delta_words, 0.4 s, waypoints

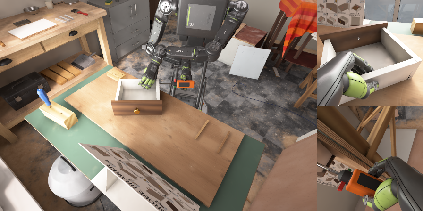R 168 713 826, -15 -44 -88, 7 89 -46, 35, tips 9 21 124, 22 71 125, 5 72 125, -10 43 56, -22 42 51. L -97 698 820, -55 83 -4, 1 6 100, 8, tips 19 -37 124, 23 -60 127, 4 -60 126, -12 -82 123, -29 -87 110. Base. Camera 1594, 1 74 67, 100 -1 0

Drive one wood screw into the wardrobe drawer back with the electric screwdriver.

R left 4 up 2 tipnear 1 cw 1 tipleft 1 close 15t510539485i499480494m500480493r500500500l501500500 L right 1 down 1 near 3 ccw 1 tipright 1 close 8t501459475i497522492m501514494r500500500l500501501 B500500500
